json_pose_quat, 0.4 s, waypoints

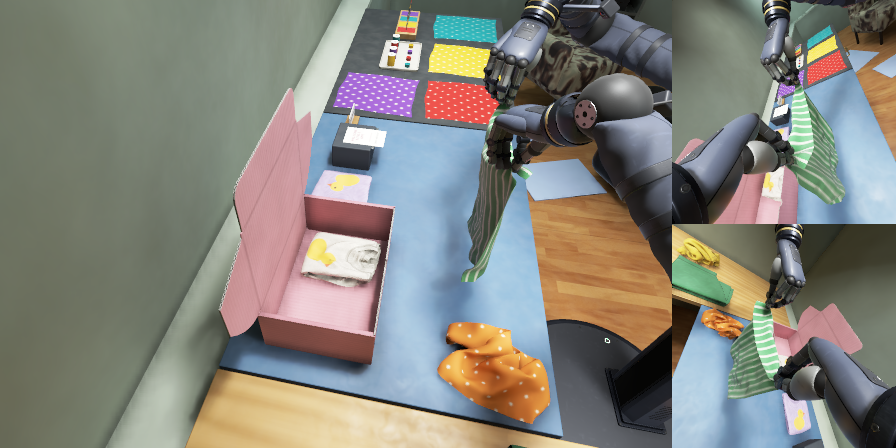R 505 -137 1152, 7 12 -99, 47 87 14, 0, tips 15 42 125, 21 49 125, 6 50 126, -12 47 122, -28 49 110. L 508 63 1153, 5 -12 -99, -41 90 -13, 0, tips 15 -42 126, 22 -53 127, 3 -48 126, -13 -47 122, -28 -49 110. Base. Camera 688 649 1588, 14 -66 -73, -98 -19 -1
{"right": {"position": [0.505, -0.137, 1.152], "rotation": [0.018, 0.246, 0.967, 0.069], "gripper": 0.000, "thumb": [0.015, 0.042, 0.125], "index": [0.021, 0.049, 0.125], "middle": [0.006, 0.050, 0.126], "ring": [-0.012, 0.047, 0.122], "little": [-0.028, 0.049, 0.110]}, "left": {"position": [0.508, 0.063, 1.153], "rotation": [0.012, -0.210, 0.975, -0.065], "gripper": 0.000, "thumb": [0.015, -0.042, 0.126], "index": [0.022, -0.053, 0.127], "middle": [0.003, -0.048, 0.126], "ring": [-0.013, -0.047, 0.122], "little": [-0.028, -0.049, 0.110]}, "base": [0.000, 0.000, 0.000]}

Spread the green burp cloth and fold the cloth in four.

{"right": {"thumb": [0.021, 0.082, 0.102], "index": [0.018, 0.027, 0.114], "middle": [0.005, 0.037, 0.119], "ring": [-0.012, 0.048, 0.122]}, "left": {"thumb": [0.021, -0.085, 0.102], "index": [0.018, -0.027, 0.114], "middle": [0.005, -0.036, 0.119], "ring": [-0.013, -0.048, 0.122], "little": [-0.028, -0.050, 0.110]}}
